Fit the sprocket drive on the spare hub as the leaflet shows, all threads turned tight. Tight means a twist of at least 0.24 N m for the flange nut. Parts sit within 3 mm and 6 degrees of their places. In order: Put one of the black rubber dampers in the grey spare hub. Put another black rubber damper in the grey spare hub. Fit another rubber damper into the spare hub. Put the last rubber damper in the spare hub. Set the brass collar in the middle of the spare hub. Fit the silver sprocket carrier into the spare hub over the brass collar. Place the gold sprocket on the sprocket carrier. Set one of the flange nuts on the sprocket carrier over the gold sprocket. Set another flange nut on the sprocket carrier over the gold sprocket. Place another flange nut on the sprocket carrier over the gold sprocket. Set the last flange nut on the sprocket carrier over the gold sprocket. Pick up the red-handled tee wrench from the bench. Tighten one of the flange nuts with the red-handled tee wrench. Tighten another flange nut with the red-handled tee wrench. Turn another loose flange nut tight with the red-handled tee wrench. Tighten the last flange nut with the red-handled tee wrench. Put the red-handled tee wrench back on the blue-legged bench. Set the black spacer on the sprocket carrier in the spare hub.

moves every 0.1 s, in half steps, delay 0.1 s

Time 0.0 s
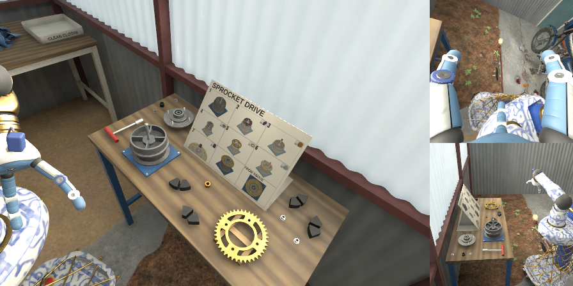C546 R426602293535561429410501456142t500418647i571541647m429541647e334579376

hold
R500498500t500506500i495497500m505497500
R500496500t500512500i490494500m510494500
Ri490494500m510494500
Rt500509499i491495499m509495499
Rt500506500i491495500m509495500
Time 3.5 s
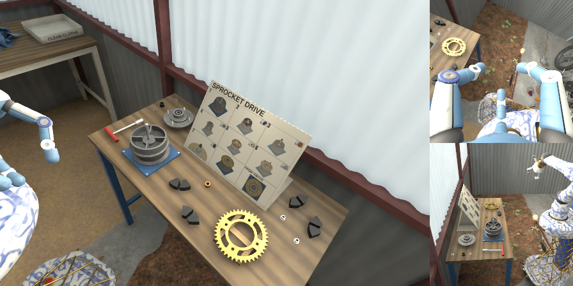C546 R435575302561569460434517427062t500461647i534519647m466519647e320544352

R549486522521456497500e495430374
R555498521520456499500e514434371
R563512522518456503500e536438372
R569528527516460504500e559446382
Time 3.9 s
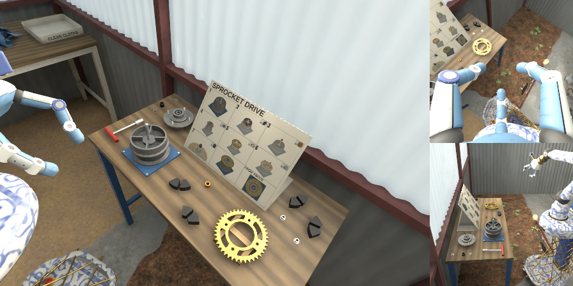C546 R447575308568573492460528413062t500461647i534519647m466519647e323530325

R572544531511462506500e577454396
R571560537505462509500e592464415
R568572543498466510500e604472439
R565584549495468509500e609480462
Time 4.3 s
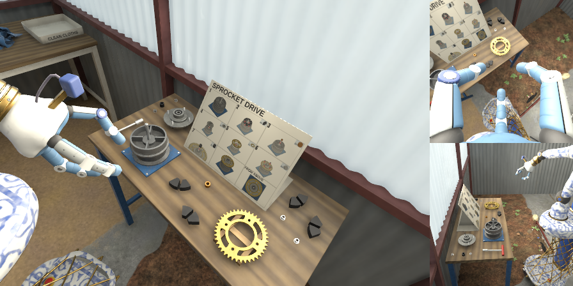C546 R461588316562577513482530406062t500461647i534519647m466519647e343521307

R557588551491470509500e608490484
R547590550487470508500e600498505
R539586549483472507500
R531578545479476505500
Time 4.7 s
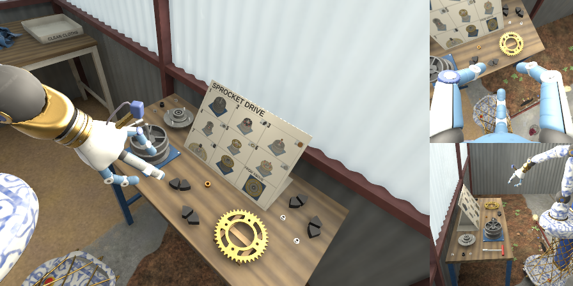C546 R472607327553583518502520402062t500461647i534519647m466519647e365520307

R524570540479478503500e565508538
R517558535482480501500e550510542
R514546530484484500500e536510540
R509536520486488500500e528510531
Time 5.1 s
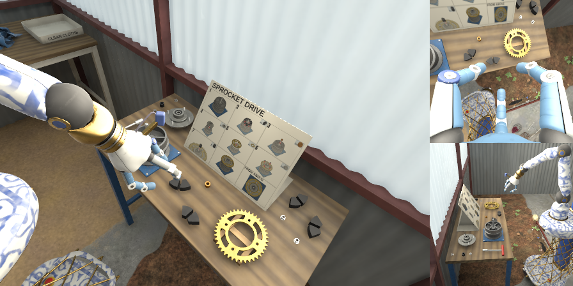C546 R476620334549586513516506401062t500461647i534519647m466519647e377522316

R506524513490490498500e517508523
R503514509494494499500
hold
hold
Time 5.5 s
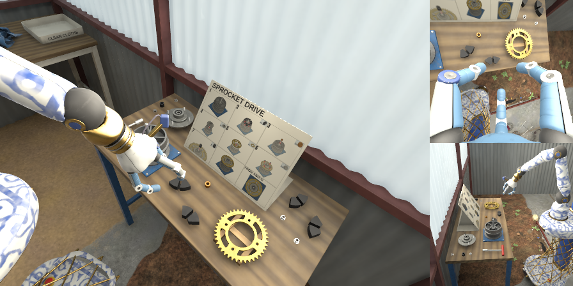C546 R477623336549587511521501402062t500461647i534519647m466519647e379524319

hold
hold
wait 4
R500482500
R502472500498496500500
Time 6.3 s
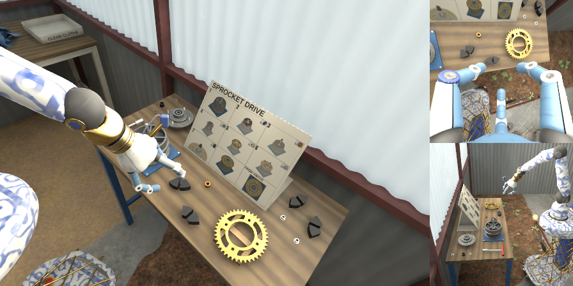C546 R477622336549587511520501402062t500461647i534519647m466519647e379523319

R508498503488480498500
R517542505479464495500
R523574508474454486500
R523592508473448480500
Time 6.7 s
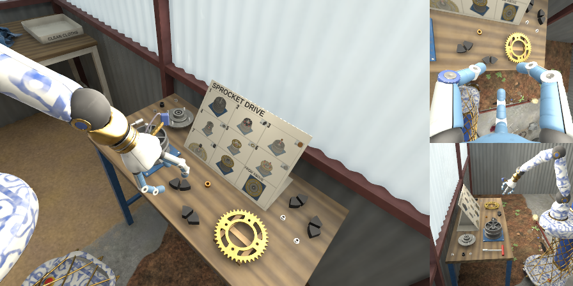C546 R480629337550586512542488410062t500461647i534519647m466519647e384525320

R521596505470446487500
R523594506467448501500
R523584510469452515500
R521568509473460528500
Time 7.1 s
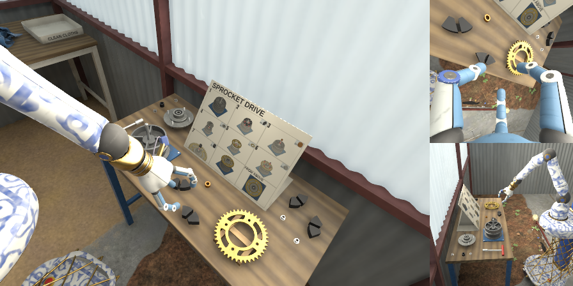C546 R485648339546588511572471437062t500461647i534519647m466519647e401533321

R517556507476464535500
R517550507478468537500
R517550505482468538500
R516552504486468536500
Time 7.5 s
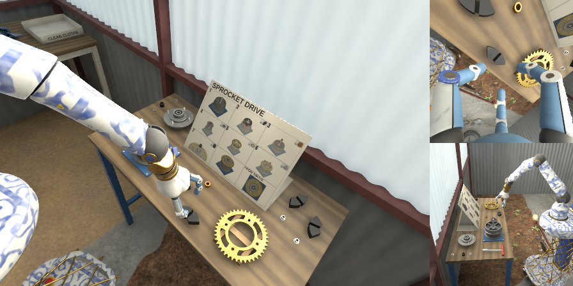C546 R488660340518598505591485461062t500461647i534519647m466519647e415545327

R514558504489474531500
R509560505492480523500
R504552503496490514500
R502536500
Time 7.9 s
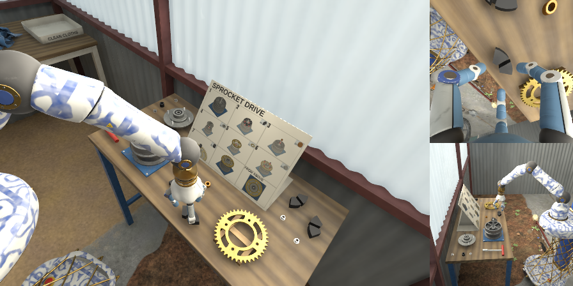C546 R489672340500600500597500476062t500461647i534519647m466519647e426559329

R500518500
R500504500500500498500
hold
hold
